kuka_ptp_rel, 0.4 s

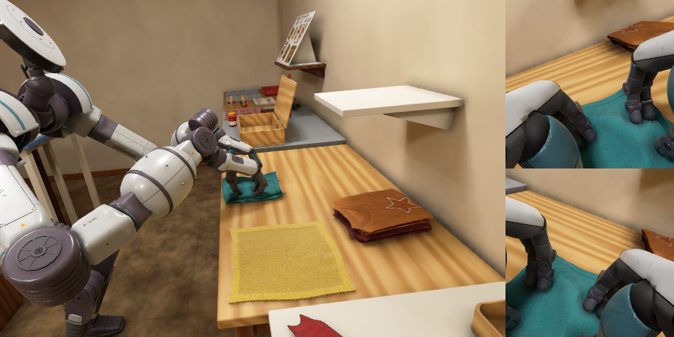R joints 91 47 -57 114 43 -72 63, 782 -119 29, 6 25 -97, 100 -1 6, 34, tips 22 32 153, 30 86 154, 6 87 154. L joints 76 18 -37 111 23 -90 50, 781 -21 31, 6 -26 -96, -100 0 -7, 41, tips 21 -27 153, 30 -88 155, 6 -89 155. Torso joints 289. Base. Camera 763 -1008 493, 5 92 -40, 99 -8 -7

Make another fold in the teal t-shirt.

R: PTP_REL {A1 -1.24, A2 1.32, A3 0.39, A4 3.26, A5 -0.69, A6 -0.91, A7 1.58}
R: GRIP(35.8)
L: PTP_REL {A1 -1.31, A2 0.54, A3 0.00, A4 3.18, A5 -0.42, A6 -1.61, A7 0.95}
L: GRIP(42.3)
L: SET_thumb({thumb_x -1.1, thumb_y 0.8, thumb_z -0.8})
